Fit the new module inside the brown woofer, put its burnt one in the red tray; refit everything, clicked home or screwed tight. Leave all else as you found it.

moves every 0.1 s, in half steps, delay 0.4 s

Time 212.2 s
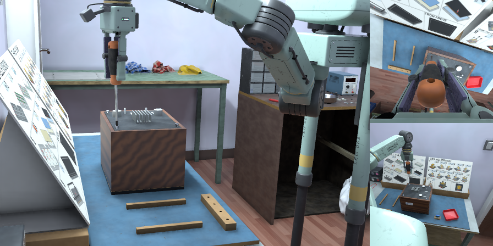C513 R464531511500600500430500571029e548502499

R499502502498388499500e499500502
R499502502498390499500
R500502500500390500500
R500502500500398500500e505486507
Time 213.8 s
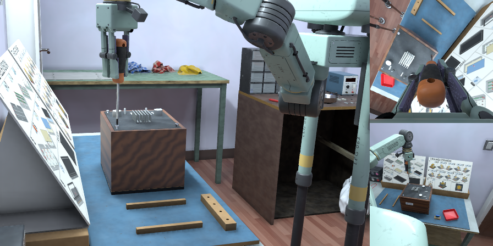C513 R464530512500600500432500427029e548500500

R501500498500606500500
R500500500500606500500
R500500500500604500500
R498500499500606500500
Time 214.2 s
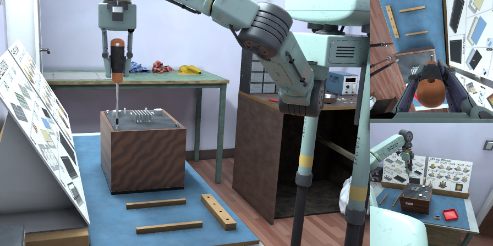C513 R464530512500600500400500504029e545506498

R498500499500606500500e496506498
R500500500500604500500e500498500
R500500500500604500500e502498501
R498500499500606500500
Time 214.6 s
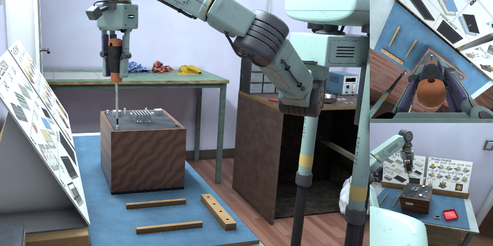C513 R464530511500600500432500574029e543509497

R498500499500604500500e499500502
R499500502500604500500e502496501
R500498500500606500500e502496501
R500498500500604500500
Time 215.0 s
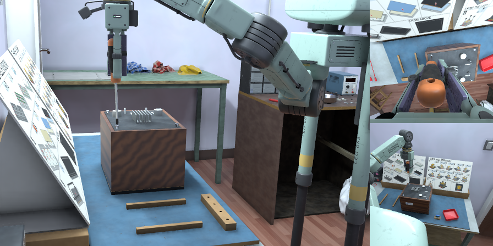C513 R464530511500600500494500600029e543509497

R500500500500604500500e500500500
R499500502500608500500e502498501
R499498502500606500500e500498500
R499500502501606498500e502500501
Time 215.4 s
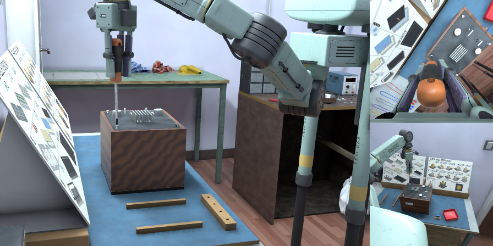C513 R464530511500600500566500575029e543509497

R502500501501606498500
R502500501500602500500e500502500
R500504500500576500500
R499510502500542500500
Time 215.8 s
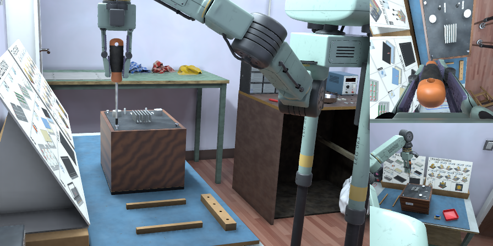C513 R463530512500600500600500508029e543509497

R499508502500480500500
R501502498500422500500
R501502498500396500500
R499502497500390500500
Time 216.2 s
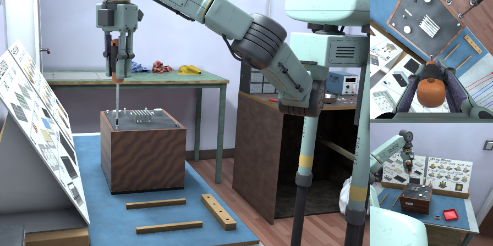C513 R464530512500600500581500442029e543510497

R499502497500388500500
R501502498500388500500
R500502500498390499500
R500502500498388499500e514470512
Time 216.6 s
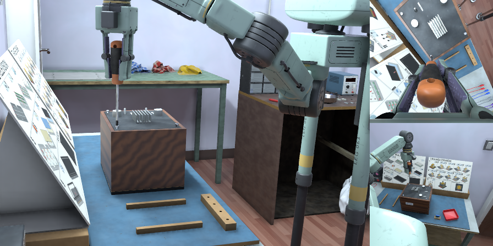C513 R464531512500600500599500489029e544508497

R501502498500390500500e508482506
R501502498500390500500e504496500
R501502498500388500500e502498501
R500502500498388499500e498502499
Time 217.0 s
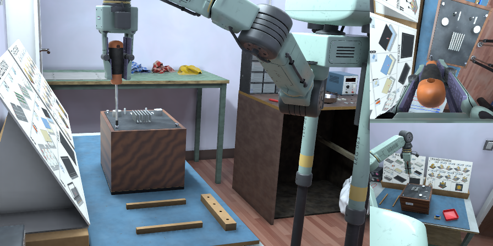C513 R463531512500600500576500565029e547503499

R500502500498388499500
R500502500500386500500e497506496
R503502499500388500500
R502502501500390500500e499506497
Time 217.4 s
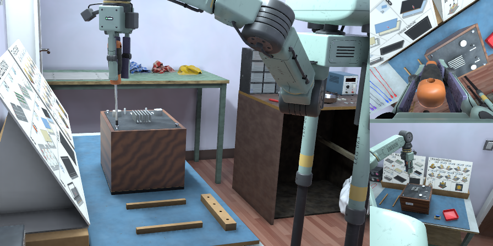C513 R464531511500600500515500599029e547502499

R500502500500388500500
R500502500501390498500e498502499
R500502500500388500500e499502497
R499502502500390500500e500498500
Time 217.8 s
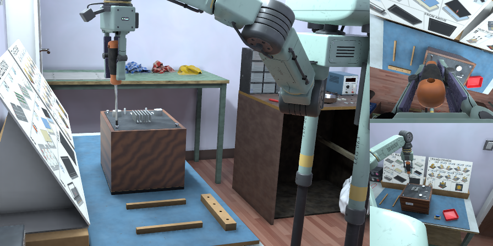C513 R464531511500600500438500578029e547502499

R499500502500388500500e497500501
R499500502500390500500
R499500502500388500500
R499500502500396500500e505486507
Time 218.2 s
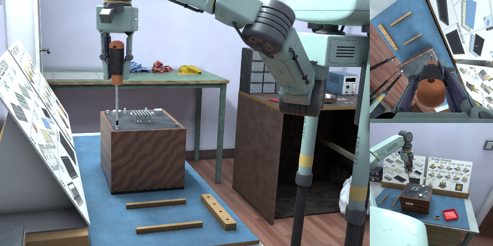C513 R464531511500600500400500508029e548502498

R499500502500434500500
R500502500501476498500
hold
R500500500500500500500
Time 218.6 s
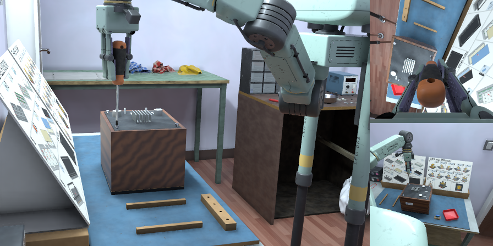C513 R464531512500600500433500426029e549499500

R500498500
R503482499500504500500
R510468498500514500500e497500501
R533472492500534500500e519506485
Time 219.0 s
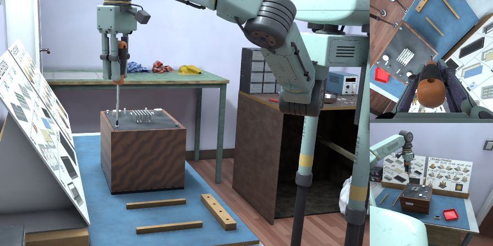C513 R464531512500600500449500414029e548499500

R563486483500556500500e551510468
R586498477500574500500e573516454
R601504475501586498500e585528449
R603514475501588498500e582538450
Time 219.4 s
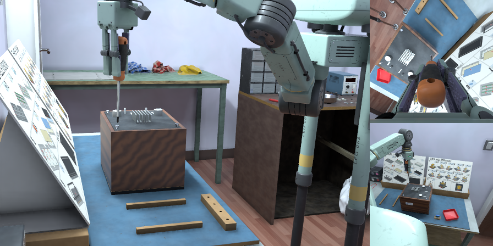C513 R465527512500600500445500417029e548499500

R604522473501590498500e581550452
R601530474501592498500e580554458
R596538475499592497500e586546468
R590552479499590497500e600526484
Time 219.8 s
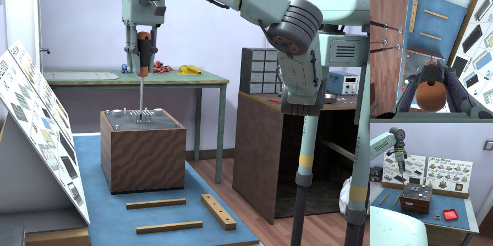C513 R481526507499600500411499454028e562502491

R584566481501592498500e611510499
R570580482501592498500e597516503
R552588486501590498500e576526501
R534592491501586498500e555528499
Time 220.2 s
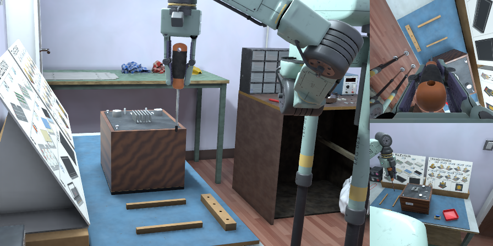C513 R502532501499600500402499519028e581513482

R521586495501576498500e533540492
R508568497500552500500e516538490
R501544498500524500500e511516497
R500520500500508500500e508498502
